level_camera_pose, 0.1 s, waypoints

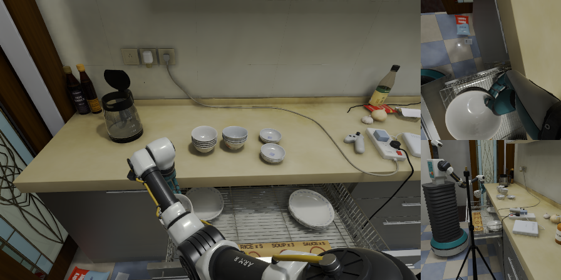R -125 633 437, 42 79 -45, -50 62 61, 10, tips 16 36 123, 15 62 125, 4 61 124, -12 54 120, -27 60 109. Base. Head -38 37. Camera 1487, 1 62 79, 100 -1 0
R469658359542579455450562561010t500500500i500500500m500500500r500500500l500500500 B500500500 E500500

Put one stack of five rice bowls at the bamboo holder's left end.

R474665358531577445467563570000t500528486i505475490m501492496r500499500 E503500
